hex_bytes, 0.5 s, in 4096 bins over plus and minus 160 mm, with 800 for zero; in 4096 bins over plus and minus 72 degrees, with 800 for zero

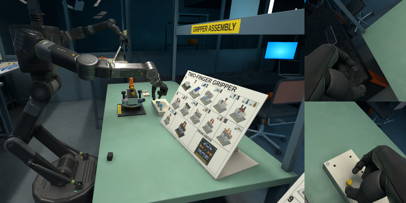R 29 359 1019, -14 98 15, 75 1 66, 16, tips 15 25 124, 15 69 126, 7 43 74, -10 40 66, -22 39 60. L -240 103 1623, 0 100 1, -98 0 -20, 17, tips 15 -24 124, 16 -69 126, 7 -43 74, -10 -40 66, -21 -39 60. Base. Camera 429, 0 35 94, 100 0 0

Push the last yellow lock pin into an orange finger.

7DC80489D7F4805809DEA7FA82E8007F47CE7F4800800800800800800800800800800800800800800800D39800800800800800800800800800800800800800800800800800800
